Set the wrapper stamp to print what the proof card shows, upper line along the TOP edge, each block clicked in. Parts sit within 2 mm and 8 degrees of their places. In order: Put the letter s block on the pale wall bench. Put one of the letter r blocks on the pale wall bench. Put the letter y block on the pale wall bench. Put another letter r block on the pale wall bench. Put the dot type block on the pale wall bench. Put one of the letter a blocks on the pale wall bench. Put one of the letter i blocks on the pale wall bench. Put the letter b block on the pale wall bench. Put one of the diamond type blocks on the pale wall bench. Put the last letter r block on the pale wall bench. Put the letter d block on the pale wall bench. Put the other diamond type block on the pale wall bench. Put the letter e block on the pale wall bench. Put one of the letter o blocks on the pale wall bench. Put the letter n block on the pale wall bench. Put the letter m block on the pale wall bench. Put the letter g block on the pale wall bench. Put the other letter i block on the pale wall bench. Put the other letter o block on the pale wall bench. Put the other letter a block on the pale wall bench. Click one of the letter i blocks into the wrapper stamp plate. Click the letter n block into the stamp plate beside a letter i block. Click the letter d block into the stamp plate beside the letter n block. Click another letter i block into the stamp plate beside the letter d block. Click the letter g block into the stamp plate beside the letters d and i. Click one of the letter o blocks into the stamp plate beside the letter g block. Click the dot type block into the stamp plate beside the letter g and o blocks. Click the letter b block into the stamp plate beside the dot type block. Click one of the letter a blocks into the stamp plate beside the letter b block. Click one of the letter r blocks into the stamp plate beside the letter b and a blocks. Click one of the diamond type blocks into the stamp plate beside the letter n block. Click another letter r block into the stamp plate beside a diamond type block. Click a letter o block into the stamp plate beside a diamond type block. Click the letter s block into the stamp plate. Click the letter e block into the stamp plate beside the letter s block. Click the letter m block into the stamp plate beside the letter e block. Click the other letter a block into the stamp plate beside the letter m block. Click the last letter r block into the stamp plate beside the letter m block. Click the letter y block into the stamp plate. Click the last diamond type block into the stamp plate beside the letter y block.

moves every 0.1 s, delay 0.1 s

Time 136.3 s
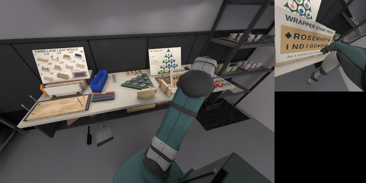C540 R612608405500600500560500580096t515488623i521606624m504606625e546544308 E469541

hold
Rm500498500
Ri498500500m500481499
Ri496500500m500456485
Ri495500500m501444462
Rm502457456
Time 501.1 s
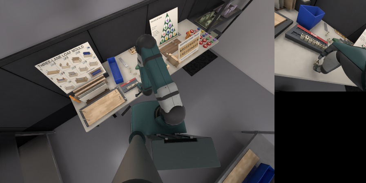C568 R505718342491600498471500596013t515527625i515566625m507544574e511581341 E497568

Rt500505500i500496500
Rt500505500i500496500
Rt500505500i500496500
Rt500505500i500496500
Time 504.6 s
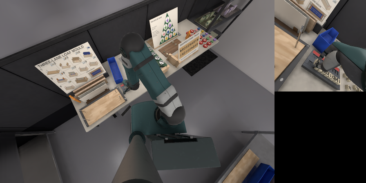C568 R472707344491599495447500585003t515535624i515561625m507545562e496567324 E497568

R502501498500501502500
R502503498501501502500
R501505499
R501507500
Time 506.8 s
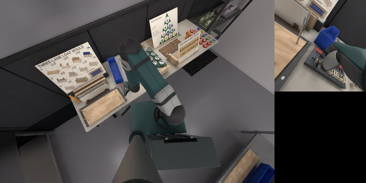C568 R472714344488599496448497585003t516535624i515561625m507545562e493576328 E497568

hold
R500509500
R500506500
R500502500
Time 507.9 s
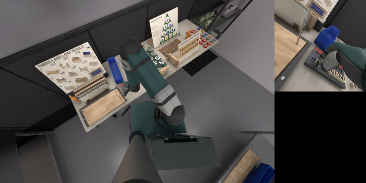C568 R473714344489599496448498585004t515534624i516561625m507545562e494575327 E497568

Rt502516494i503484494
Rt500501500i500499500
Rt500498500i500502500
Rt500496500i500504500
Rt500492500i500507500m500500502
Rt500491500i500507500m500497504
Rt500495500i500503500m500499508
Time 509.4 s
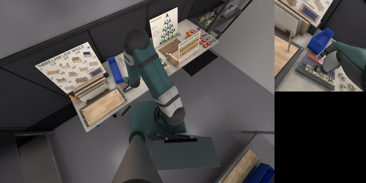C568 R474700354488599496455498589016t515525624i516569625m506544574e503562325 E497568

R510500555499509499500
R510502555499508499500
R510503555500508500500
R510504553500507500500
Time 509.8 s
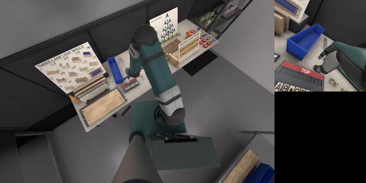C568 R478701380488599496468500595016t515525624i516569625m506544574e510566332 E497568

R510506549500506500500
R508508540501505500500
R507511529501503500500
R505512518500502500500
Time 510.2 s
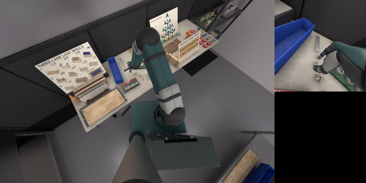C568 R480705398488599497475500597016t515525624i516569625m506544574e513573338 E497568

R503512511
R502511506
R501509502501500500500
R501506501
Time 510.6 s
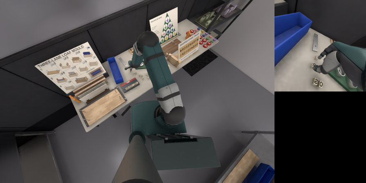C568 R481709401488599497476500597016t515525624i516569625m506544574e513578340 E497568

hold
hold
R500500499
hold
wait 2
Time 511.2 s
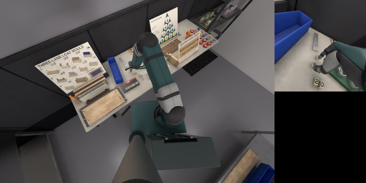C568 R481710401488599497476500597016t515525624i516569625m506544574e513579341 E497568

R500507500t500503500i500498500
R500514500t501509498i501492498m500500498
R500515500t500504499i500497499m500499500
R500511500t500498500i499501500m500500501
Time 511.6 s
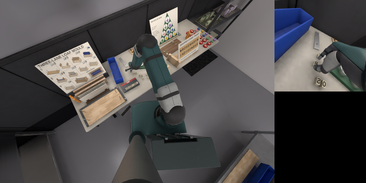C568 R481715401488599497476500597008t516531623i516564624m506543573e512583342 E497568

R501509500
R500507500
R500504500
hold
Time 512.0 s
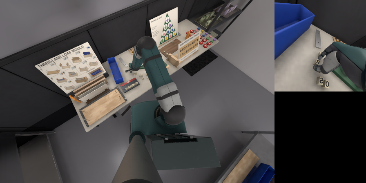C568 R481718401488599497476500597014t515526624i515568625m506544574e512585343 E497568

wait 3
Rt500504500i500496500
hold
hold
Rt500503500i500496500
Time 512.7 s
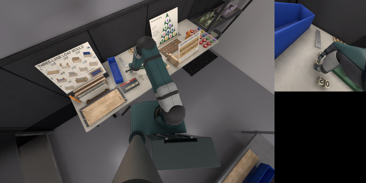C568 R481718401488599497476500597009t515530624i515564625m506544574e512585343 E497568

Rt500503500i500496500
hold
Rt500498500i500501500
Rt501510497i502489496m500500498
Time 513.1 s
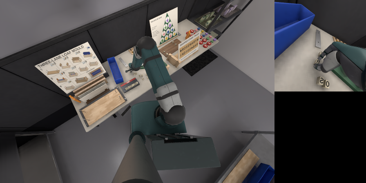C568 R481718401488599497476500597007t515531624i515562625m506544575e512585343 E497568

Rt502522492i504478491m500500497
Rt503530487i505471486
R500494500i505473487m500500497
R500484500i505473487m500500497
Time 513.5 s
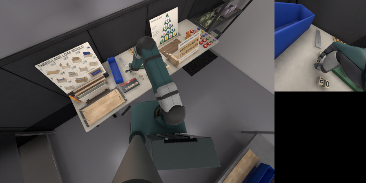C568 R481717401488599497476500597003t515533623i517560624m506544571e512584342 E497568

R499474495m500500497
R497466486500499500500m500500497
R494469473500497500500
R491479459499495500500t504527488m500500497
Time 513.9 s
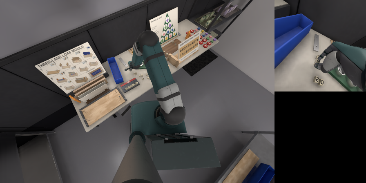C568 R479703392488599497473499596003t515534623i516560624m506544568e512572337 E497568

R489487451499494500500
R487492449499494500500m500500497
R487494447499493501500
R487495447499492501500m500500497
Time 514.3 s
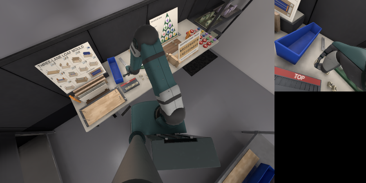C568 R475699370488599495463500593003t516533623i516560624m507544565e508563329 E497568

R487497448499491500500
R486498448499491500500
R487501453499492501500
R489505461500493501500
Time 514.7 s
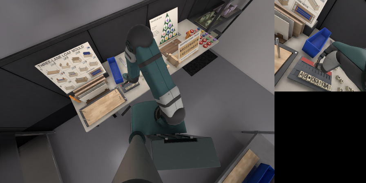C568 R471699349488599494452500588003t516533623i516560624m507544563e501560322 E497568

R492510472500494500500
R495514482499496500500
R497515490
R498512495
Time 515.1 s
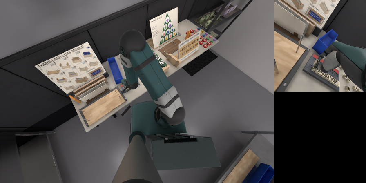C568 R469704342489599492448500585003t516533623i516560624m507544563e496564321 E497568

R499509498
R499507500
R500505500
R500502500
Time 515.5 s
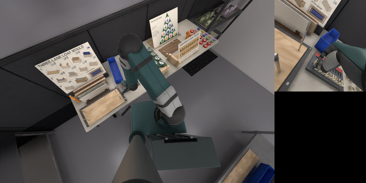C568 R469707342488599492448500585003t516533623i516560624m507544563e494568322 E497568

hold
hold
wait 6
R501503499501500501500
R502506498
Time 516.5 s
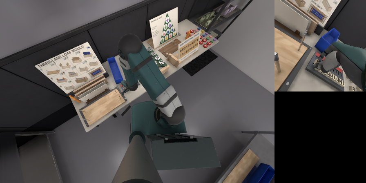C568 R469708342488599493448500585003t516533623i516560624m507544563e494568323 E497568

R502508499501500501500
R501509500
R500508500
R500506500
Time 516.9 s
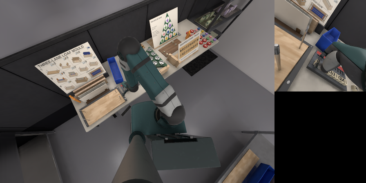C568 R469712342487599494448499585003t516533623i516560624m507544563e493572324 E497568

R500505500
R500504500
hold
hold
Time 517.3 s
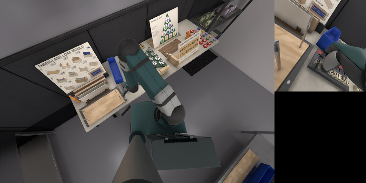C568 R469713342487599494448498585003t516533623i516560624m507544563e492574325 E497568

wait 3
R500501500
R500502500
R500504500
R500506500
R500508500
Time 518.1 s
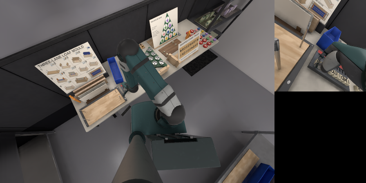C568 R469714342487599494448498585003t516534623i516560624m507544563e491575326 E497568

R500509500
R500509500
R500509500
hold
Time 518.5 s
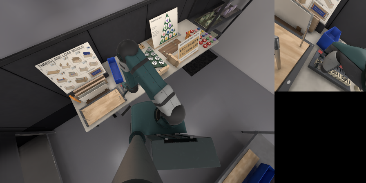C568 R468715342486599494448498585003t516533623i516560624m507544563e491576326 E497568

hold
R500506500
R500502500
R500500500
R500499500
hold
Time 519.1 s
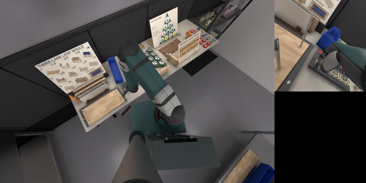C568 R469714342487599494448498585003t516533623i516560624m507544563e492575325 E497568

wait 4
Rt501515495i502485495
Rt501500500i500499500
Rt500498500i500502500
Rt500496500i500504500
Rt500496500i500504500
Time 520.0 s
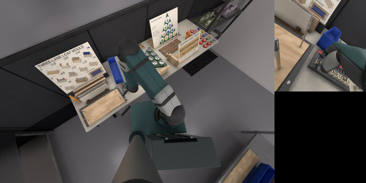C568 R469714342487599494448498585008t516530623i516562625m507544563e492575325 E497568

Ri500503500
Rt500497500m500499503
Ri500502500m500500506
R501494500t500498501m500499507
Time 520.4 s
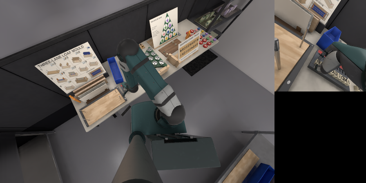C568 R469714342487599494448498585012t515527623i516566625m507543565e492575325 E497568

R501483500i500502501m500500504
R505472503500501499500m500500502
R513466510501502499500m500500502
R524470519502505498500
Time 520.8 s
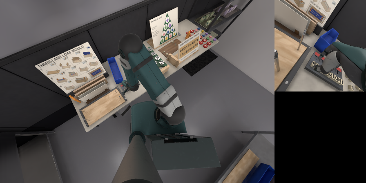C568 R472703344488599495449498586015t515526624i516568626m507543570e498564322 E497568

R535482527502507496500m500500502
R541492533502508495500m500500502
R543497535502508495500m500500502
R545500535502508495500m500500502
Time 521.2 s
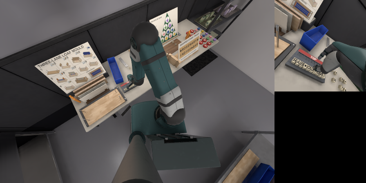C568 R490698359494600499460498592015t515526624i516568626m507543573e511558326 E497568

R546501536502508495500
R546502536502507495500m499501501
R546503536502506494500
R547503535501506494500m500501501
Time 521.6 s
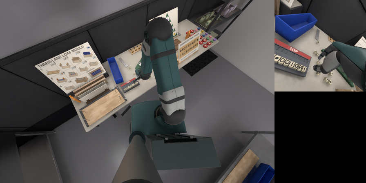C568 R506699372500600502469499595015t515526624i516568626m506543574e523559333 E497568

R547504535501506495500
R544506533501505495500
R540508531501504495500
R533511525501503496500
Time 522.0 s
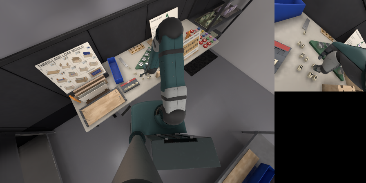C568 R526702388508600502477500597015t515526624i516568626m507544574e534563338 E497568

R525513518501502497500
R517514511
R510514506500501499500
R505512503
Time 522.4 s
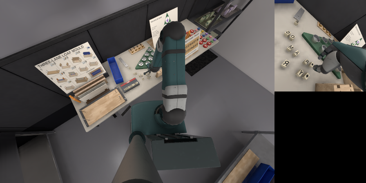C568 R532707392511599502478500598015t515526624i516568626m507544574e538569342 E497568

R503509502
R501506501
hold
hold
